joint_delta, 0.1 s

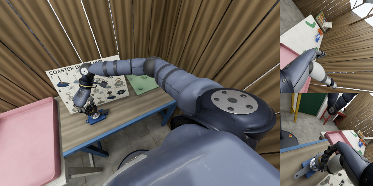R joints 68 19 -81 75 106 -69 -68, 496 26 984, -2 3 -100, -43 90 4, 19, tips 15 27 124, 24 60 125, 6 61 126, -10 40 65, -21 39 59. L joints 28 16 25 143 -5 -95 114, 477 444 1338, 100 1 7, -2 -92 40, 96, tips 15 12 123, 21 -106 124, 4 -106 125, -13 -107 122, -28 -104 102. Torso joints 818. Base. Head -36 55. Camera 109 -43 1519, 47 -34 -82, -59 -80 0

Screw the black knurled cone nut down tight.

R497513499522486526542484t501515496i499493498m500491497r500500497l501500498 B500500500 E501500
